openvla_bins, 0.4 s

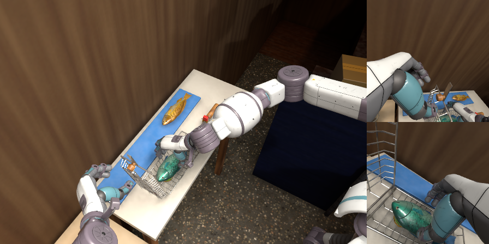R -51 149 1265, -7 59 81, -85 -45 26, 68, tips 22 14 153, 33 102 155, 9 102 154. L -189 159 879, 42 -17 89, 84 44 -32, 58, tips 21 -19 153, 30 -97 154, 6 -97 154. Base. Camera 1167, 1 -62 -79

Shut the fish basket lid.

128 128 128 128 128 128 145 128 128 128 128 128 128 128 128 128 130 128 133 128 128 128 124 128 128 128 128 128 128 128 128 128 128 128 128
